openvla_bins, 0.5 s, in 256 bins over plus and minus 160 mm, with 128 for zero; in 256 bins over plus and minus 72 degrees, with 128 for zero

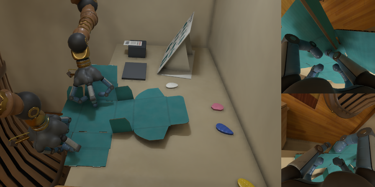R -297 203 968, 10 60 80, 34 -77 54, 15, tips 0 0 179, 34 0 132, 0 34 132, -34 0 132. L -206 48 1179, 19 92 33, -22 -29 93, 10, tips 0 -4 176, 34 0 132, 0 -34 132, -34 0 132. Base. Camera 689, 3 -85 -53

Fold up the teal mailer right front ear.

134 80 131 126 128 129 19 128 128 128 128 128 128 128 128 128 128 128 128 128 128 128 128 128 128 52 128 126 128 128 128 128 128 128 128 128 128 128 128 128 128
